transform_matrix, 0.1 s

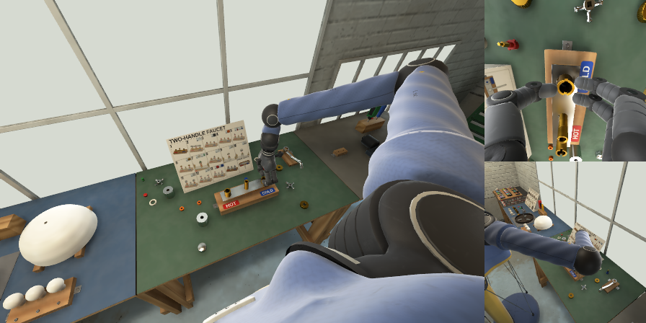R 558 -491 97, 1 1 -100, -98 22 -1, 26, tips 0 -24 158, 15 24 160, -15 24 160. Base. Camera 122 -56 837, 58 -40 -71, -57 -82 0
matrix: -0.220 -0.975 0.007 0.558 -0.975 0.220 0.006 -0.491 -0.008 -0.005 -1.000 0.097; gripper: 0.026; thumb: 0.000 -0.024 0.158; index: 0.015 0.024 0.160; middle: -0.015 0.024 0.160
base: 0.000 0.000 0.000

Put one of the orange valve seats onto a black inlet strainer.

matrix: -0.222 -0.975 0.008 0.558 -0.975 0.222 0.005 -0.491 -0.007 -0.007 -1.000 0.097; gripper: 0.022; thumb: 0.000 -0.023 0.159; index: 0.015 0.022 0.160; middle: -0.015 0.022 0.160
